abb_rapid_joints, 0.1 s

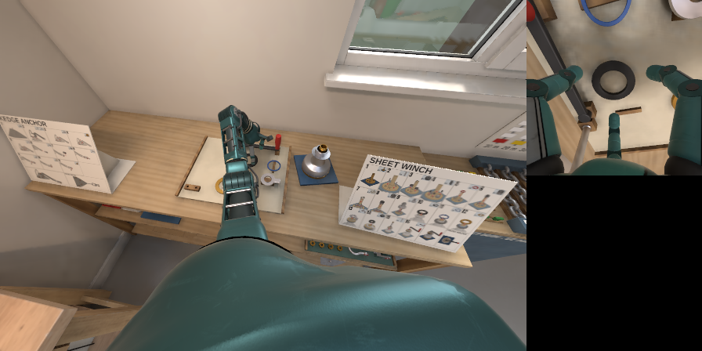R joints 9 51 57 -36 -87 -123, 638 -158 82, -2 -2 -100, -32 95 -1, 94, tips 0 -55 152, 48 28 153, -48 28 152. Torso joints 621. Base. Camera 98 -24 704, 53 -19 -83, -33 -94 0
MoveAbsJ [9.1,50.7,56.9,-36.0,-87.4,-122.9], vmax, fine, tool0;
g_MoveTo 94.3;
Set_thumb [0.0,-55.1,152.4];
Set_index [48.4,27.9,152.5];
Set_middle [-48.0,27.7,152.3];
Set_torso [620.9];
Set_base [0.0,0.0,0.0];

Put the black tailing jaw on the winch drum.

MoveAbsJ [8.3,51.2,50.9,-35.1,-81.9,-120.0], vmax, fine, tool0;
g_MoveTo 94.6;
Set_index [48.7,27.9,152.5];
Set_middle [-48.1,27.5,152.2];
